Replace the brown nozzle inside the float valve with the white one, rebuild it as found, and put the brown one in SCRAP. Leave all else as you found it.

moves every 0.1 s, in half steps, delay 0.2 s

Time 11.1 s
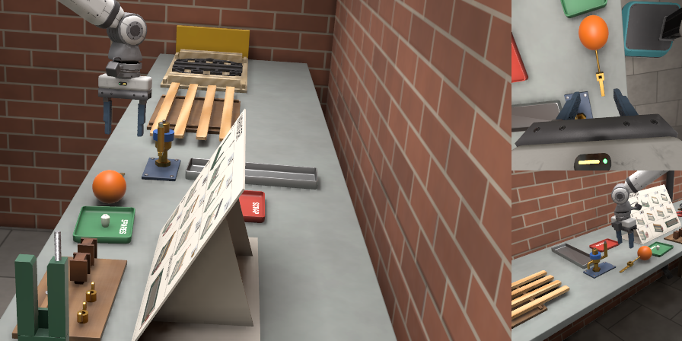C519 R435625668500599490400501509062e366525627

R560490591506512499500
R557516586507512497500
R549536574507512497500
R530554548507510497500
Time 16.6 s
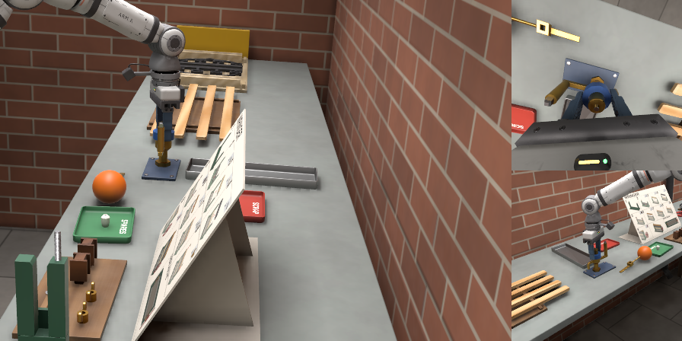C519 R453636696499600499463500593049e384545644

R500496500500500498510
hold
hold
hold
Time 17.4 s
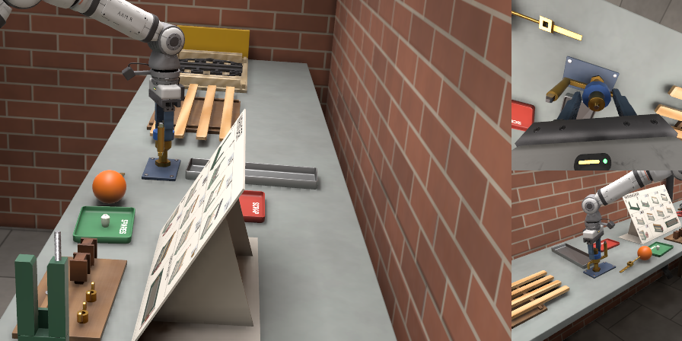C519 R453636696500600500462500593059e384544644

R500504500500614500500
R500502500500614500500
R498502500502614500500
R500502500502614500500
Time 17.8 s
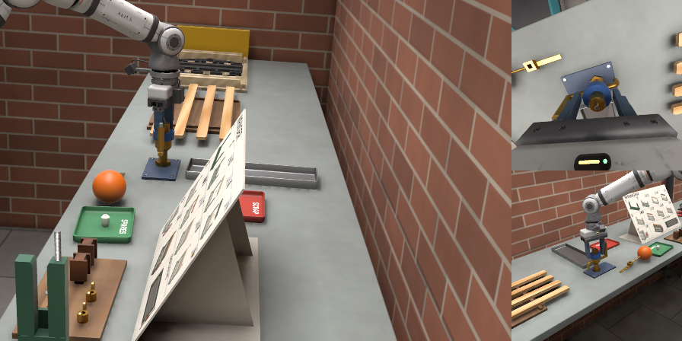C519 R453636696500600500531500595059e384544643

R500502500500616500500
R500502500500616500500
R500502500502614500500
R500502500502614500500
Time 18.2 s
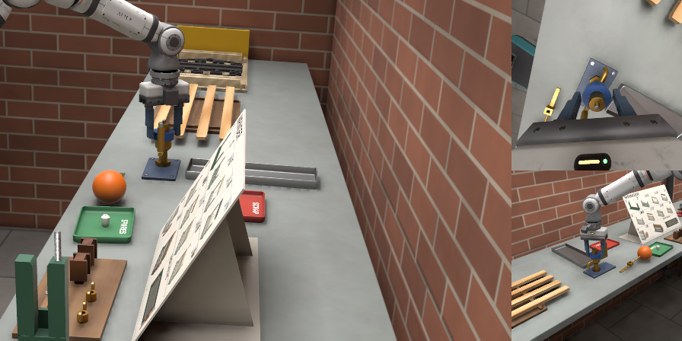C519 R453636696500600500591500542059e384544643

R500502500500614500500
R498502500500614500500
R498502500502614500500
R500502500502616500500
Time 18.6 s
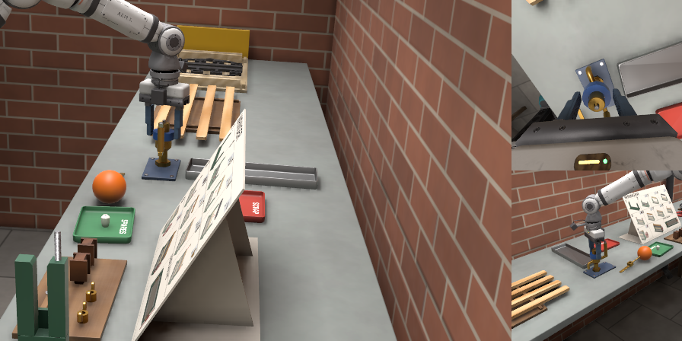C519 R453636696500600500592500462059e384544644

R500502500502616500500
R500504500500614500500
R500502500500614500500
R500502500502614500500
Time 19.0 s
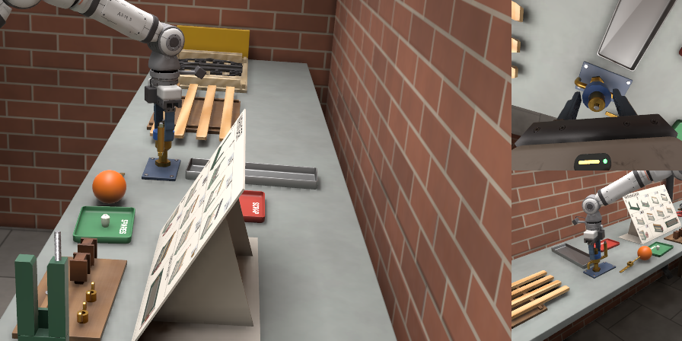C519 R453636696500600500535500406059e384544643

R500502500502614500500
R500502500502616500500
R500502500500616500500
R500502500500614500500
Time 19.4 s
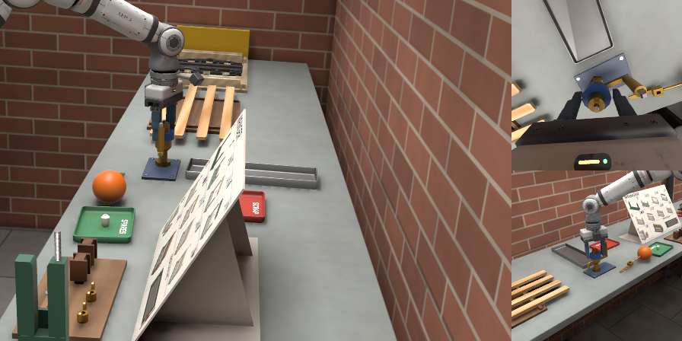C519 R453636696500600500455500411059e384544643

R498502500502614500500
R500504500502614500500
R500502500500614500500
R500502500500614500500
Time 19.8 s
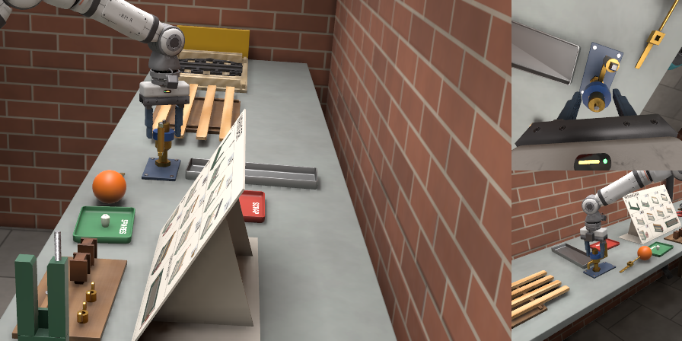C519 R453636696500600500404500472059e384545644

R498502500500608500500
R500502500500570500500
R500502500500528500500
hold
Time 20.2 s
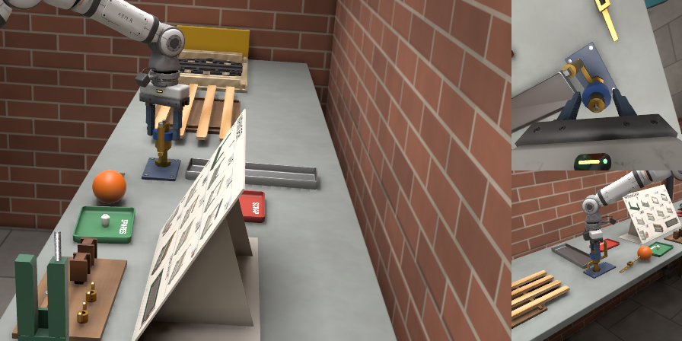C519 R453636696500600500413500550059e384545644

hold
R500502500500498498460
R500502500500500500460
R500502500500500500460
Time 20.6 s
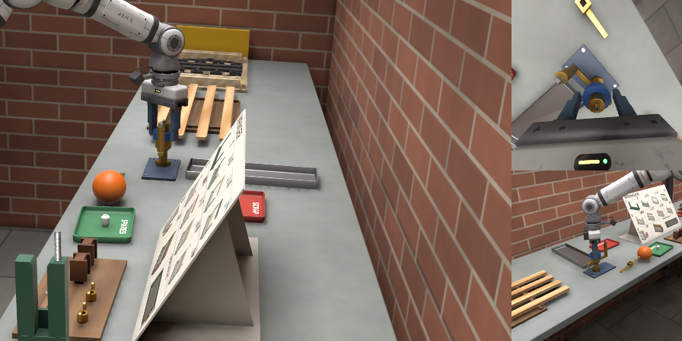C519 R453636696500600500420500560059e384545644

R500502500500500500460
R500502500500500500490
R500502500500500500490
R500502500500492500490
R500502500500454500500
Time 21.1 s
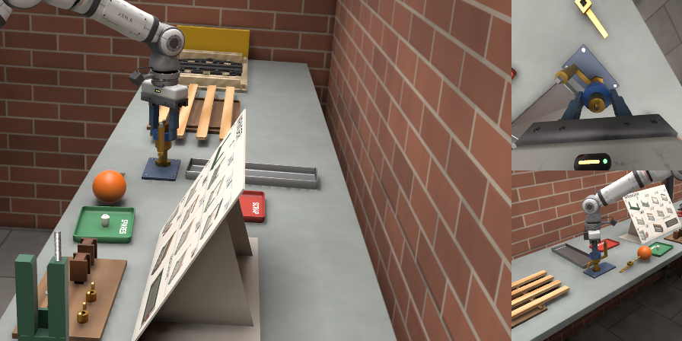C519 R453636696500600500420500560049e384545644

R500502500500412500500
R500502500500390500500
R500500500500386500500
R500500500500386500500
